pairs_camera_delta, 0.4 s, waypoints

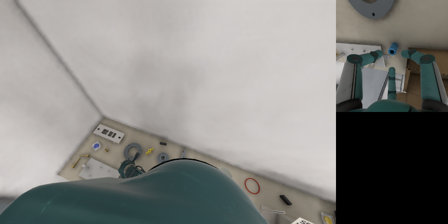R -250 375 777, -31 57 76, 55 76 -34, 50, tips 0 -33 152, 29 17 152, -29 17 152. Base. Head 21 55. Camera 1695, 0 -57 -82

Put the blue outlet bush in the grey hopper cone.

position x=+0 y=+23 z=+38 rotation rx=+0.4 ry=+0.1 rz=-0.1 thumb thumb_x=+0 thumb_y=+0 thumb_z=+0 index index_x=+1 index_y=+1 index_z=+0 middle middle_x=-1 middle_y=+1 middle_z=+0 | base forward=+0 left=+0 turn_left=+0.0
